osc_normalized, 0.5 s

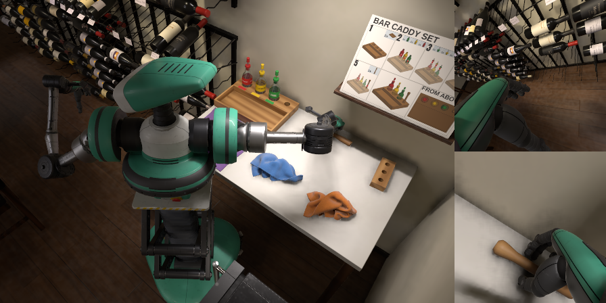R 400 -692 20, 8 -5 -100, 74 -67 10, 36, tips 15 21 125, 24 72 125, 6 72 125, -10 40 66, -21 39 60. L 384 456 203, 0 0 -100, -100 0 0, 96, tips 15 12 123, 21 -106 124, 4 -106 125, -13 -107 122, -28 -104 102. Base. Camera -704 -238 1169, 64 3 -77, 3 -100 -1

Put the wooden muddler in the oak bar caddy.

[0.000, 0.000, 0.000, 0.000, 0.000, 0.000, 0.62, 0.000, 0.068, 0.000, 0.000, -0.054, 0.000, 0.000, -0.054, 0.001, 0.000, 0.000, 0.000, 0.000, 0.000, 0.000, 0.000, 0.000, 0.000, 0.000, 0.000, 0.000, -1.00, 0.000, 0.000, 0.000, 0.000, 0.000, 0.000, 0.000, 0.000, 0.000, 0.000, 0.000, 0.000, 0.000, 0.000, 0.000, 0.000, 0.000, 0.000]
